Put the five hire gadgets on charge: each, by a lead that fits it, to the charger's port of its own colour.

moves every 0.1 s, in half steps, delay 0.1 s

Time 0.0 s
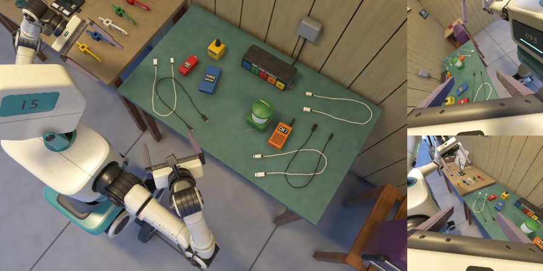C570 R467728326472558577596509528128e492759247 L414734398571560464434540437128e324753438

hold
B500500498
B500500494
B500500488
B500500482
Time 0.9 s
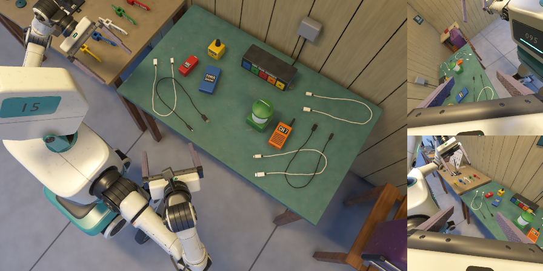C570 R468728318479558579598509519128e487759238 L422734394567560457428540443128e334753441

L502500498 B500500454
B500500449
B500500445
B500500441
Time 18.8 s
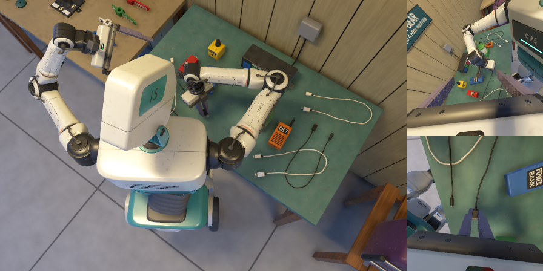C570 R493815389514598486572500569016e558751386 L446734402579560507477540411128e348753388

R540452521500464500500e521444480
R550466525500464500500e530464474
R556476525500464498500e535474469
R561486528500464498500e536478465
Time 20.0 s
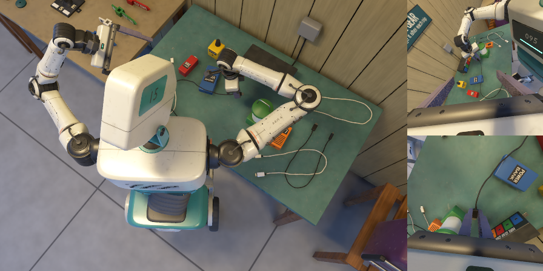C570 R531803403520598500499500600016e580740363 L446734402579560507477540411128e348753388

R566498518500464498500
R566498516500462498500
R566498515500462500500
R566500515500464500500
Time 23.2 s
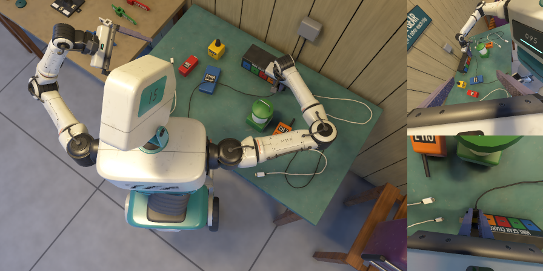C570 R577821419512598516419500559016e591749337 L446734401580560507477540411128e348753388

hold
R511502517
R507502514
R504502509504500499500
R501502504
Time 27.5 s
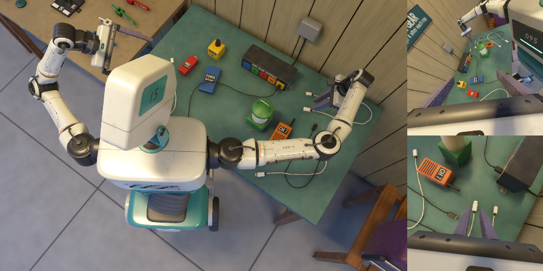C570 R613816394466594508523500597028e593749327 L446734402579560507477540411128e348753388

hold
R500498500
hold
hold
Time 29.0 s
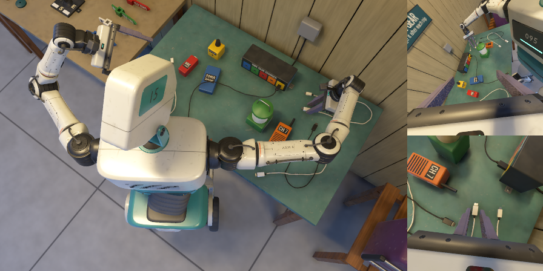C570 R609826395468594509525500597028e593750325 L446734402579560507477540411128e348753388

R498506502
R500502500
hold
R500500500500500500472
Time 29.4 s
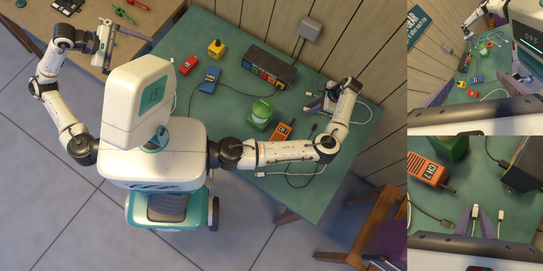C570 R609828395467594509525500597028e593750326 L446734402579560507477540411128e348753388

hold
hold
hold
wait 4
R504488499 L503512497498506502460
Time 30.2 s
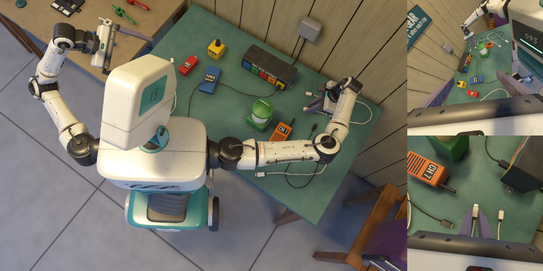C570 R609828395467594509525500597016e593750326 L446734402579560507477540411128e348753388

R508472500 L508528492497512505460
R504456501500506500500 L513546487496520509460
R492444507500512500500 L518558481494526511500
R477444513500522500500 L523564478493530513500
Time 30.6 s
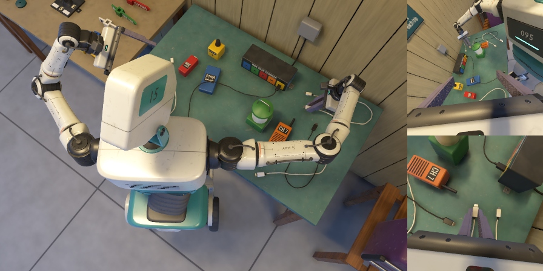C570 R609822395468594509527500596016e593750325 L448740400577563499468537413128e350756389

R463450519500532502500 L526564477495532513460
R456458523500536502500 L528564475495534515460
R451466526500536502500 L528562473497532516460
R449472528500538500500 L528560475499532516477
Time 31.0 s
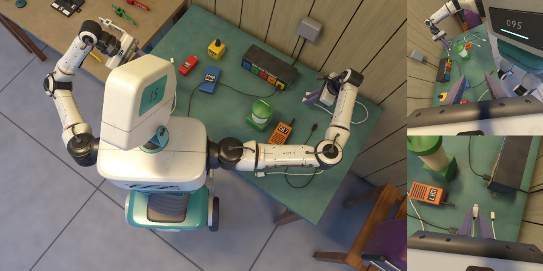C570 R602811399471594516547500588016e593749319 L453754395567570477444528422048e359761394

R447476527500538500500 L528558475499532514500
R445480527500538502500 L530556476499532514500
R445482527500538502500 L530556476501532515500e549494519
R445486527500536502500 L529556478503532515500e544486516
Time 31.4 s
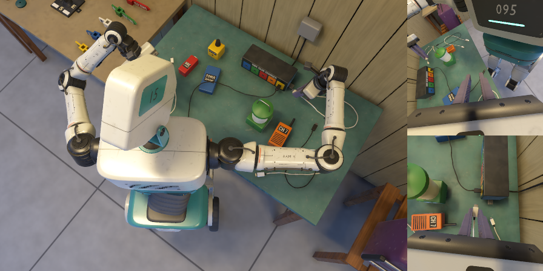C570 R591805405477594524570500571016e593748316 L460767389551577461423520439025e370764398

R445488529500536502500 L527554477503532515500e544476516
R445492529500538500500 L527554477505532515500e546476514
R445496529500538500500 L529554480505532513500e550474513
R445496529502538502500 L529552480506532511500e557476510
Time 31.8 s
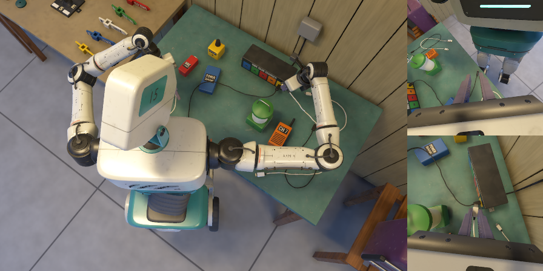C570 R578802412484594529588500548016e593748318 L466780384530583452409511461025e381759402

R445498527502538502500 L529552482508530512500e564486508
R445502527500538500500 L529552482508528512500e562482505
R445504529500538500500 L529552482508526510500e559480503
R445504529500538502500 L523540487505520505500e545492500
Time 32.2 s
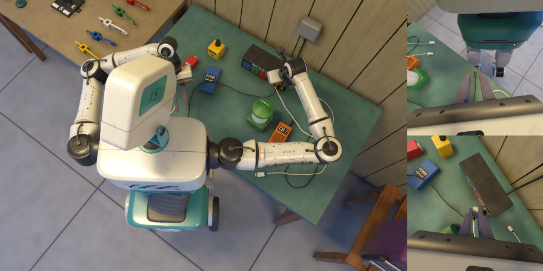C570 R566802418493594533598500521016e593749325 L473792379510587451401503484025e395755404

R445508527500538502500 L516528491503510503500
R447512527500538500500 L507516497
R447514527500538500500
R449516528500538500500e479498575 L500500500
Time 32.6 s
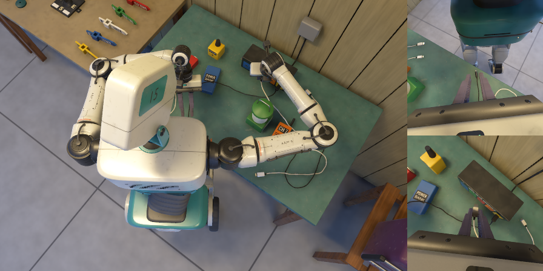C570 R554804425502594534600500492016e591749338 L476798377502588453400500494025e402754403

R451520528500538500500e475498576 L500498500500500500500
R452524531500538500500e470502573 L500500500
R455530529500536500500
R459536528502534500500
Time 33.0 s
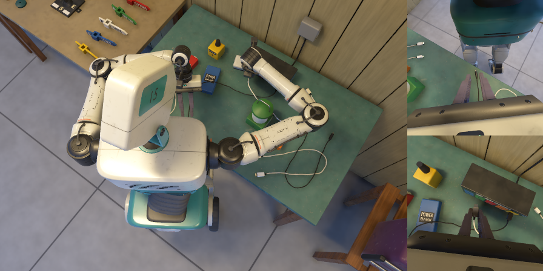C570 R543808431512594531593500464016e585749355 L476798377502588453400500494025e401754403

R464540525502532500500
R473536519500524500500
R484528515500514500500
R492514508
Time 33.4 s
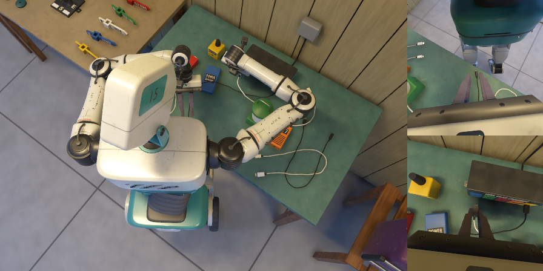C570 R535817436519594528583500444016e578752367 L476798377502588453400500494025e401754403

R498504502
hold
hold
hold
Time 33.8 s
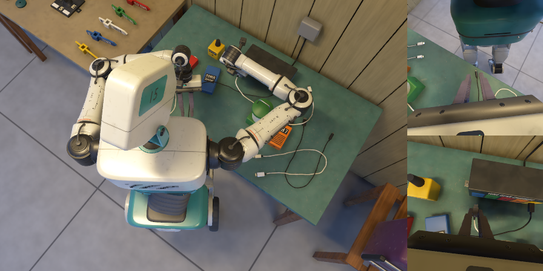C570 R534818438520594528581500442016e577753369 L476798377502588453400500494025e401754403

hold
hold
hold
hold
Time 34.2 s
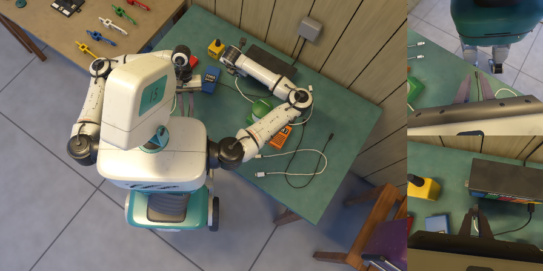C570 R534819437520594528581500442016e577753369 L476798377502588453400500494025e401754403

hold
hold
hold
hold
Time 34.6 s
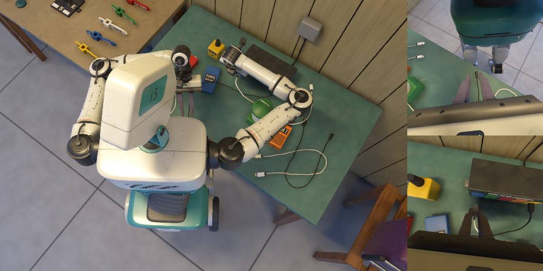C570 R534818437520594528581500442016e577753369 L476798377502588453400500494025e401754403

hold
hold
hold
hold
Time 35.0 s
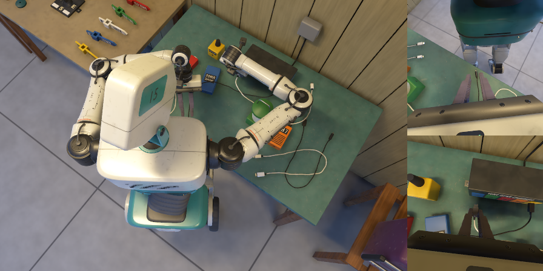C570 R534818437520594528581500442016e577753369 L476798377502588453400500494025e401754403

hold
hold
hold
hold
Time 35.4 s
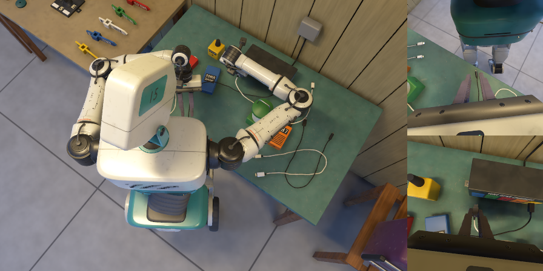C570 R534818438520594528581500442016e577753369 L476798377502588453400500494025e401754403

R503502505
R508504512
R515508518
R518508522
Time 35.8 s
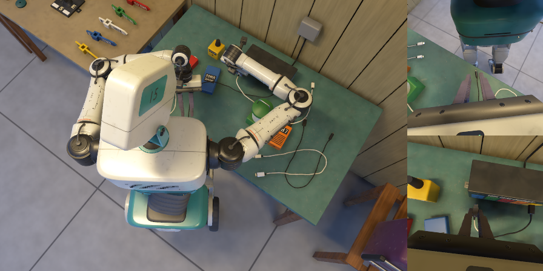C570 R535819439520594527581500442016e577753369 L476798377502588453400500494025e401754403

R517506524
R516502522
R515500518
R511500517502500498500
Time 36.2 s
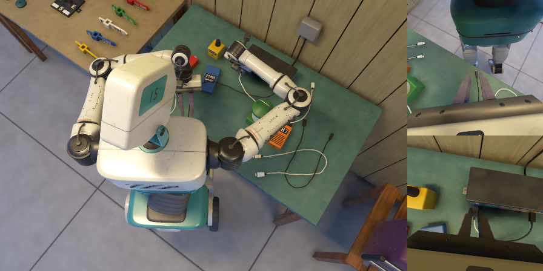C570 R539820444520594527581500442016e576754370 L476798377502588453400500494025e401754403

R513500517
R514500519
R513500517
R513500517
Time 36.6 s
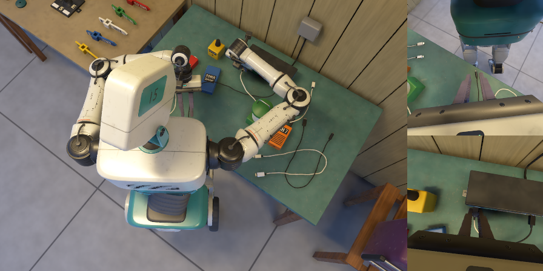C570 R540820445519594526581500442016e575754370 L476798377502588453400500494025e401754403

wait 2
R511500515
R510500512
R505500507
R502500502504502499500
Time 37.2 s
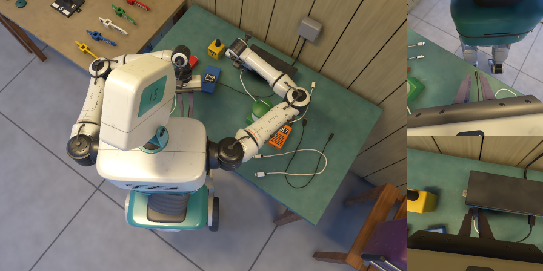C570 R540820446519595526581500442016e575754370 L476798377502588453400500494025e401754403

R500500498
R499500496500500500500
hold
hold
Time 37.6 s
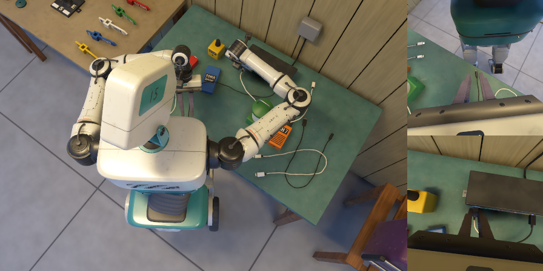C570 R540820446520594528581500442016e576754370 L476798377502588453400500494025e401754403

R500500500500500500500
hold
hold
hold
R500500498500500500512
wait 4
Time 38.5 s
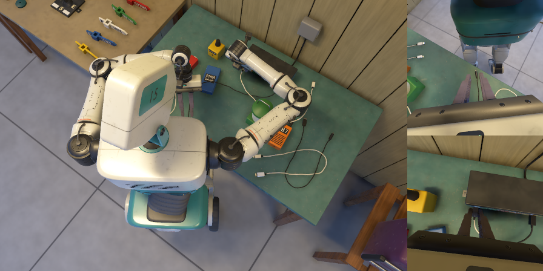C570 R540820445520594528581500442027e576754370 L476798377502588453400500494025e401754403

hold
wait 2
R497486497498500500500 L500516500
R493470496498500500472 L498536498
R489448504 L497558497500498500500
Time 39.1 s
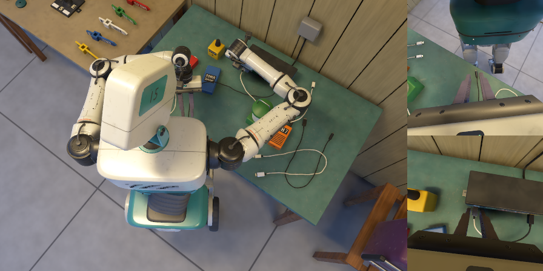C570 R540818445520594527581500442028e576754370 L476801377502588453400500494025e401755403

R484432519 L497570497
R476430544 L498562498500498498500
R471436565 L498542500
R464452578 L498520502
